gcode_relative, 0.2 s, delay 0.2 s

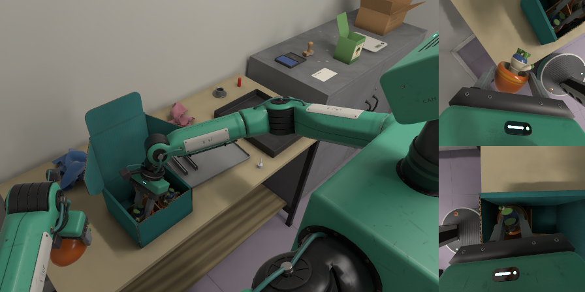R 598 213 93, -8 42 -90, 98 19 0, 30. L 544 425 229, 22 -12 -97, -67 -74 -6, 76. Base. Camera 31 467 906, 52 -52 -68, -68 -74 4

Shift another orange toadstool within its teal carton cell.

T1 G91 G1 X-0.1 Y-3.1 Z-0.8 A1.6 B0.2 C-2.5 S22.7
T2 G91 G1 X0.0 Y0.0 Z0.0 A0.0 B0.0 C0.0 S67.9
